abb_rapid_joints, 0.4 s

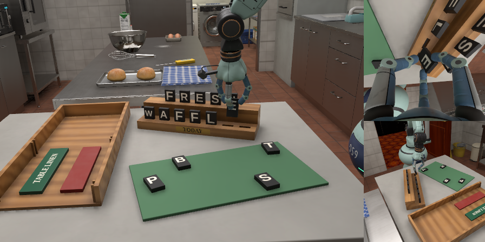R joints 18 26 111 -18 40 106, 415 -195 120, -7 -21 -98, -35 -91 22, 34, tips 0 -22 145, 24 11 146, -24 11 146. Torso joints 311. Base. Camera 596 841 481, -2 -93 -37, -100 4 -4
MoveAbsJ [18.0,25.5,111.3,-17.6,39.9,106.5], vmax, fine, tool0;
g_MoveTo 33.9;
Set_thumb [0.0,-22.2,144.9];
Set_index [23.6,10.9,146.3];
Set_middle [-24.3,11.0,146.4];
Set_torso [310.7];
Set_base [0.0,0.0,0.0];

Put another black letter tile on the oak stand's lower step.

MoveAbsJ [19.1,28.7,108.5,-20.7,39.5,108.4], vmax, fine, tool0;
g_MoveTo 19.4;
Set_thumb [0.0,-22.0,144.8];
Set_index [16.4,10.0,143.9];
Set_middle [-17.4,9.7,144.6];
Set_base [0.0,-0.2,0.0];
